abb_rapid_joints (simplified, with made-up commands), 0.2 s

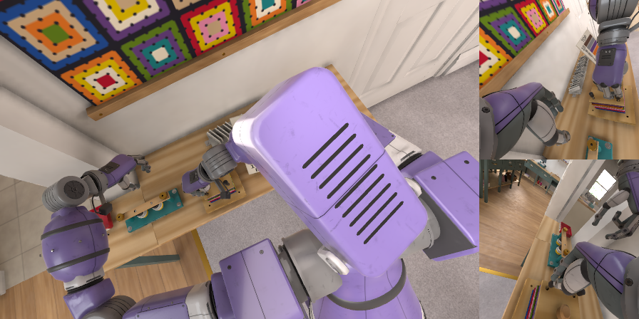R joints 107 -8 -90 90 64 -57 28, 371 276 151, 0 1 -100, 27 96 1, 0, tips 15 43 123, 24 50 125, 6 52 124, -10 41 60. L joints 99 86 -61 93 113 -73 -41, 460 413 252, 0 0 -100, -69 72 0, 39, tips 15 -19 125, 23 -74 125, 6 -74 125, -10 -40 66. Torso joints 427. Base. Camera 108 123 926, 37 0 -93, -40 -90 -16
T_ROB_R: MoveAbsJ [107.5,-8.2,-89.9,89.5,64.5,-57.4,28.3], v10, fine, tool0;
T_ROB_R: g_MoveTo 0.0;
T_ROB_R: Set_thumb [14.7,43.0,122.8];
T_ROB_R: Set_index [23.8,50.1,125.2];
T_ROB_R: Set_middle [5.8,52.3,124.1];
T_ROB_R: Set_ring [-10.3,41.3,60.0];
T_ROB_L: MoveAbsJ [98.7,85.8,-60.7,92.5,113.0,-73.4,-40.8], v10, fine, tool0;
T_ROB_L: g_MoveTo 39.5;
T_ROB_L: Set_thumb [15.1,-19.5,124.6];
T_ROB_L: Set_index [23.3,-73.7,124.9];
T_ROB_L: Set_middle [6.1,-74.2,125.3];
T_ROB_L: Set_ring [-9.8,-40.5,66.0];
Set_torso [426.7];
Set_base [0.0,0.0,0.0];

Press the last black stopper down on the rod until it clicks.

T_ROB_R: MoveAbsJ [106.7,-7.9,-90.7,89.5,63.8,-56.9,28.2], v40, fine, tool0;
T_ROB_R: g_MoveTo 0.5;
T_ROB_R: Set_thumb [15.7,47.0,121.4];
T_ROB_R: Set_index [22.8,47.6,124.6];
T_ROB_R: Set_middle [5.8,50.3,123.4];
T_ROB_R: Set_ring [-10.2,40.9,60.2];
T_ROB_L: MoveAbsJ [98.7,85.6,-60.6,92.3,113.0,-73.5,-40.9], v10, fine, tool0;
T_ROB_L: g_MoveTo 39.3;
T_ROB_L: Set_thumb [14.5,-19.7,123.8];
T_ROB_L: Set_middle [6.0,-74.3,125.3];
T_ROB_L: Set_ring [-9.9,-40.5,66.1];
Set_base [0.0,-0.1,0.0];
